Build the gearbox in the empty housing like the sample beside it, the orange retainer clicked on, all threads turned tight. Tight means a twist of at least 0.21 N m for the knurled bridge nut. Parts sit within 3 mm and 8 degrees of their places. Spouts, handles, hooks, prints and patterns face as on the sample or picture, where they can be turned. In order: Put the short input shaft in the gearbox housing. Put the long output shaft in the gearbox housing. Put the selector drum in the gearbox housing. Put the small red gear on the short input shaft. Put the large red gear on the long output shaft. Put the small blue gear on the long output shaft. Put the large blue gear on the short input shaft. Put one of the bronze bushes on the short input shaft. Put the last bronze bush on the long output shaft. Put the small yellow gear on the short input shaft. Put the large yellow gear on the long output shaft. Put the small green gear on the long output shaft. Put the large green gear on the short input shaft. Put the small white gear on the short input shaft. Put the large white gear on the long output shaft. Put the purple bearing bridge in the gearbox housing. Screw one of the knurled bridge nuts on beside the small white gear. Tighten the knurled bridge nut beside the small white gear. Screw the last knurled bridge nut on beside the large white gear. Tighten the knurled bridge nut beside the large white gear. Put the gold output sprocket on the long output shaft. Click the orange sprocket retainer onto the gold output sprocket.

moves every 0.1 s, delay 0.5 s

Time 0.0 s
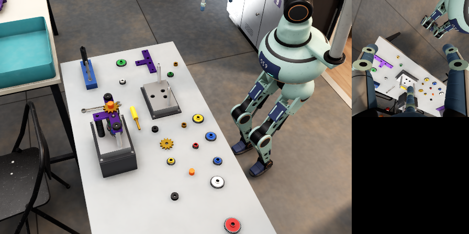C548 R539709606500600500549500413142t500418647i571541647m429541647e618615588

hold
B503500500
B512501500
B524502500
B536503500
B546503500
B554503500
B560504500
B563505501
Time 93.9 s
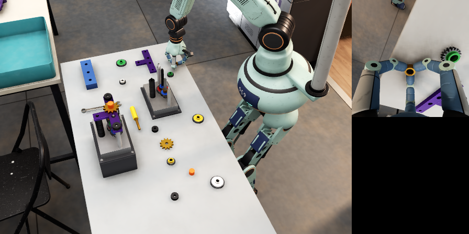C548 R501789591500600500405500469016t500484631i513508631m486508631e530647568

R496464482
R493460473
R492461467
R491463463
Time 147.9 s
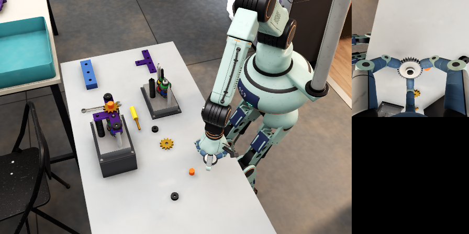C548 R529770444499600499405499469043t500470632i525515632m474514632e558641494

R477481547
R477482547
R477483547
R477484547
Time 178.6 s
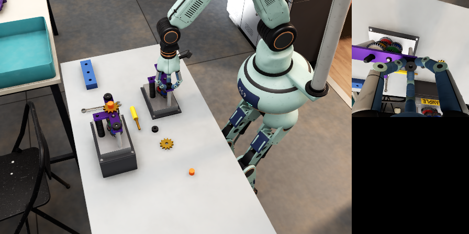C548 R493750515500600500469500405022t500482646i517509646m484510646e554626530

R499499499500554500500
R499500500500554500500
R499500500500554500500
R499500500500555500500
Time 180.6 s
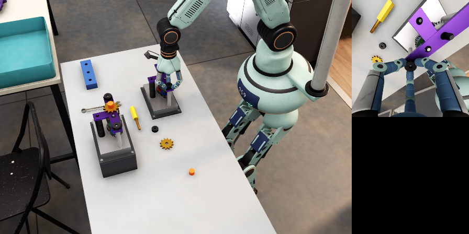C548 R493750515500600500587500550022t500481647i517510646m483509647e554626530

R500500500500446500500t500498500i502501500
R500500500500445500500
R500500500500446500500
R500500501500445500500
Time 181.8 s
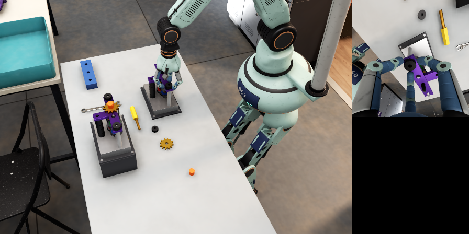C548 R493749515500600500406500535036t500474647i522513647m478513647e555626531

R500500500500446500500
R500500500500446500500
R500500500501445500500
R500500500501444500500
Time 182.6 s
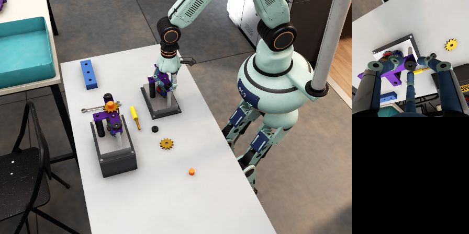C548 R493749515500600500463500407036t500474647i522513647m478513647e555626531

R500500500500445500500
R500500500500445500500t500505500i496497500m505497500
R500501500500446500500
R500502500500448500500t500505500i496497500m505497500
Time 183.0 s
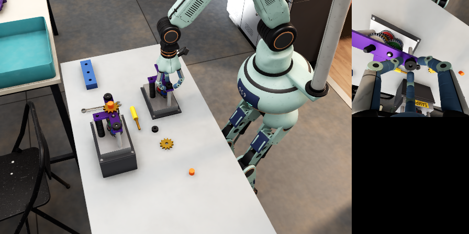C548 R493749515500600500543500410036t500474647i522513647m478513647e555626530

R500501500500468500500t500505500i495497500m505497500
R500500500500488500500t500505500i495498500m502498500
Rt500501499i499500499m502499499
Rt500505497i493496496m508496496
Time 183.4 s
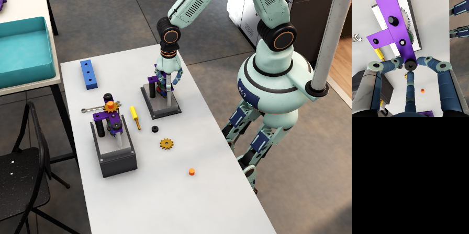C548 R493749515500600500595500470029t500478647i520511647m481512647e554626530

R500500500500504500500t500509495i488492493m514493493
R500500500500523500500
R500500500500543500500
R500500500500554500500m512492493
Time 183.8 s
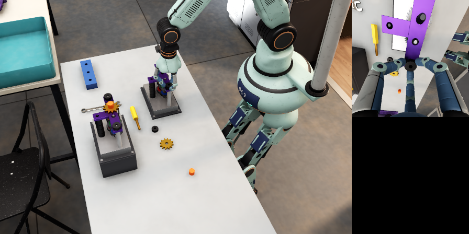C548 R493749515500600500600500498025t500480647i518511647m482510647e554626530

R500500500500554500500t500510496i486493493m514491493
R500500500500555500500t500512495i484493492m515490492
R500499500500556500500i483492491m516490491
R500499500500554500500
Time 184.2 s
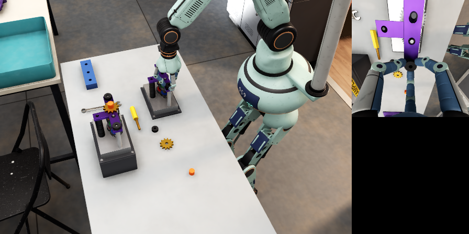C548 R493750515500600500594500465022t500481646i518509646m484510647e554626530

R500500500500555500500
R500500500500555500500
R500499500500554500500
R500500500499554500500
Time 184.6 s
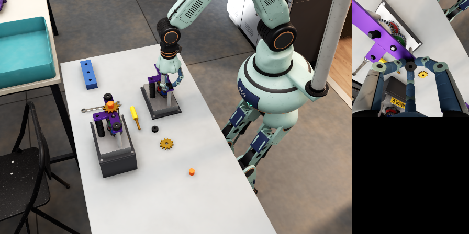C548 R493750515500600500538500408022t500481646i517509646m484509646e554626530

R500500500499555500500
R500499500500555500500
R500500499500555500500
R500500499500555500500
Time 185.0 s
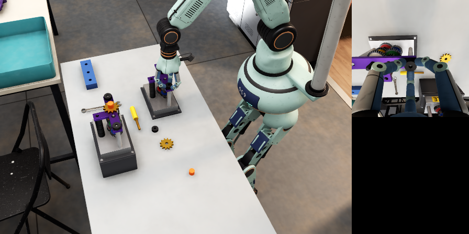C548 R493750515500600500459500409022t500481646i517509646m484509646e554626530

R500499500500554500500
R500500500500555500500
R500500500500555501500
R499500500500555501500t500513494i483493492
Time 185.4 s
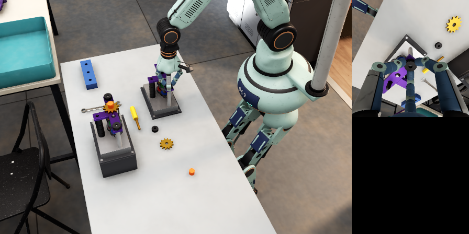C548 R493750515500600500405500469022t500481646i517509646m484509646e554626530

R499500500499556500500
R499500500499555500500
R499500500500554500500
R500500500500554500500
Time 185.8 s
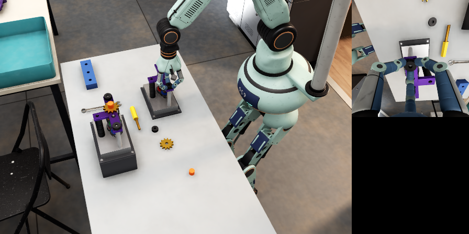C548 R493750515500600500412500548022t500481646i517509646m484509646e554626530

R499500500500555500500
R499500500500555500500
R499500500500554500500
R500500500500555500500
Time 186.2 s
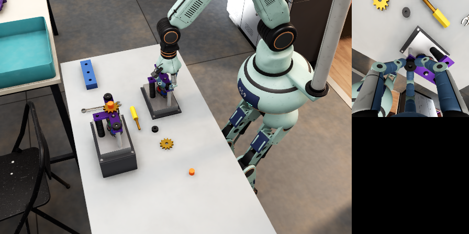C548 R493750515500600500476500597022t500481646i516509646m484509647e554626530

R500500500500551500500t500509496i488494494m513492493
R500499500501533500500t500503499i496498498m504497498
R500498500501509500500t500499500i501500500m499500500
R500499500500479500500t500497500i503502500m497502500
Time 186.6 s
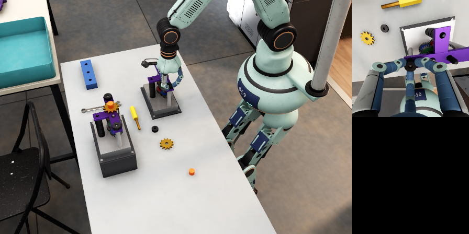C548 R493750515500600500555500584022t500482646i516510646m484509647e554626530

R500499500500456500500t500495500i504502500m496502500
R500499500500447500500t500494500i505502500m495504500
R500500500500446500500t500496500i503502500
R500500500500445500500m498502500
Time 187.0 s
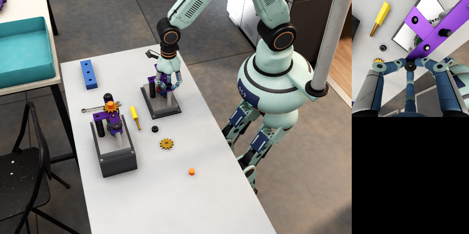C548 R493750515500600500585500553025t500480647i518510647m482510647e554626530

R500500500500445500500
R500500500500446500500
R500500501500445500500
R500500500500446500500
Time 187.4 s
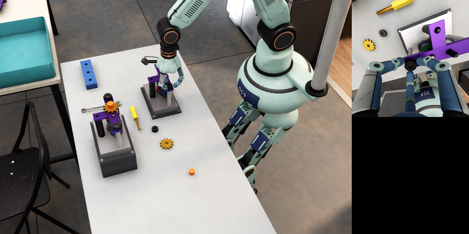C548 R493750515500600500522500597036t500474646i522513646m477513647e554626530

R500500500500446500500
R500500500500445500500
R500500500500446500500
R500500500500444500500
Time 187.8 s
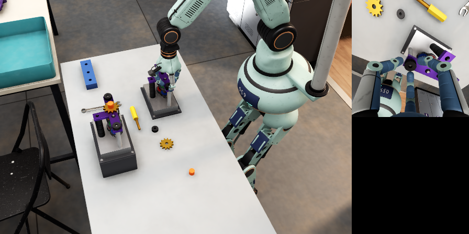C548 R493749515500600500452500588036t500474646i522513646m477513647e554626530

R500500500501445500500
R500500500501445500500
R500500500500444500500
R500500500500446500500
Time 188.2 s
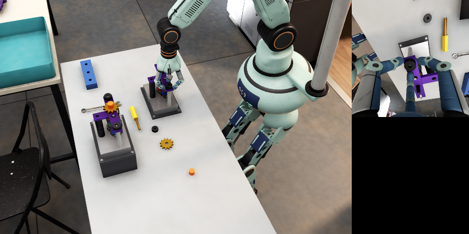C548 R493749515500600500403500526036t500474646i522513646m477513647e554626530

R500500500500445500500
R500500500501446500500
R500500500501446500500
R500500500500445500500
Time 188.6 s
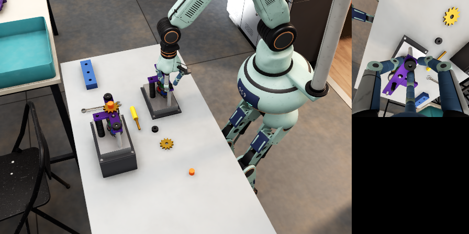C548 R493749515500600500416500446036t500474646i522513646m477513647e554626530

R500500500500446500500
R500500500500446500500
R500500500501444500500
R500500500501444500500
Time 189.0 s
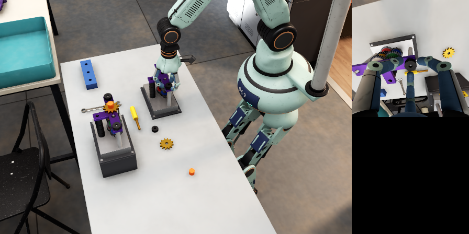C548 R493749515500600500482500402036t500474646i522513646m477513647e554626530

R500500500500445500500t500505500i496497500m505497500
R500501500500445500500
R500502500500448500500m505497500
R500501500500468500500t500505500i496498500m505497499
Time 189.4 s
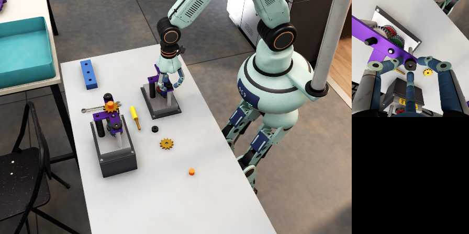C548 R493749515500600500568500426036t500474646i522513646m477513647e554626530

Ri496498500m505497499
Rt500505500i498499500m501500500
R500500500t500504498i495496497m507496497
R500500500500504500500t500508495i489493493m513493493
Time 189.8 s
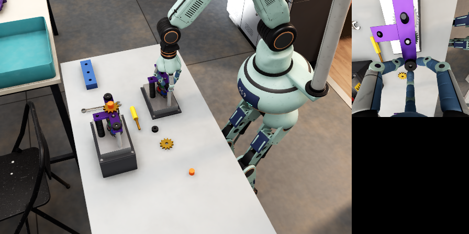C548 R493750515500600500599500487027t500479646i519511647m481511647e554626530

R500500500500523500500t500508495i488493493
R500500500500543500500i489494495
R500500500500553500500t500508497
R500499500500554500500t500509496i487494494m513492493
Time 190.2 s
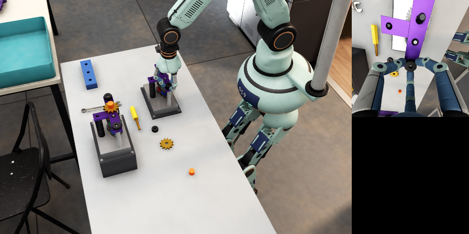C548 R493750515500600500600500497024t500481647i517511647m482510647e554626530

R500499500500555500500t500510496i485493493m514491493
R500500500500556500500t500512495i484492492m516490492
R500500500500556500500
R500499500500554500500
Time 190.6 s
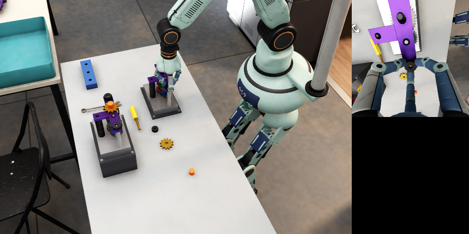C548 R493750515500600500585500447022t500481646i517509646m484510646e554626530

R500499500499555500500m515490491
R500500500499554500500
R500500500500555500500
R500500500500556500500
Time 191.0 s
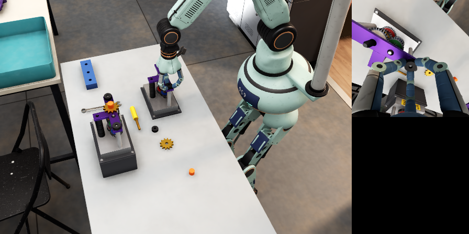C548 R493750515500600500519500402022t500481646i517509646m484510646e554626530

R500500500500555500500
R500499500500555500500
R500500500500555500500
R500500500500555500500
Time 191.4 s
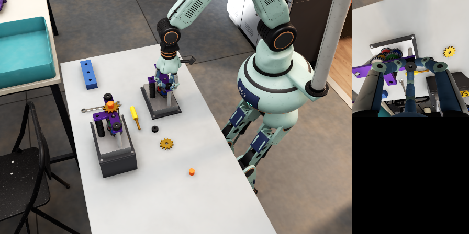C548 R493750515500600500441500419022t500481646i517509646m484509646e554626530

R500499500500555500500
R499500500500554501500
R499500500500555501500
R500499500499555500500
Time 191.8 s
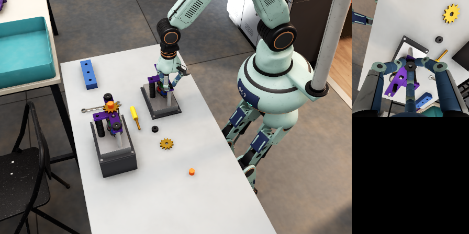C548 R493750515500600500401500489022t500481646i517509646m484509646e554626530

R499500500499555500500
R499500500500555500500
R500500500500554500500
R500500500500555500500
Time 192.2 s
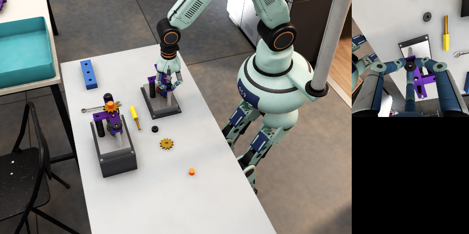C548 R493750515500600500424500565022t500481646i517509646m484509646e554626530

R500500500500555500500
R500500500500556500500
R499500500500555500500
R499499500501551500500t500509496i488495495m512493494
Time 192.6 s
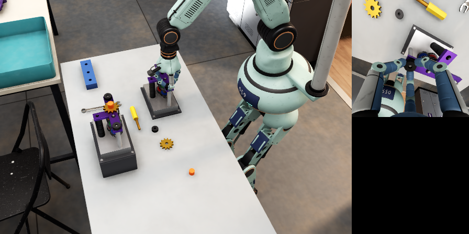C548 R493750515500600500496500600022t500481646i516509646m483509646e554626530

R500498500501532500500t500503498i496498498m504497498
R500497500500507500500t500499500i501500500m499500500
R500497500500479500500t500497500i503501500m497501500
R500498500500457500500t500495500i504502500m496502500
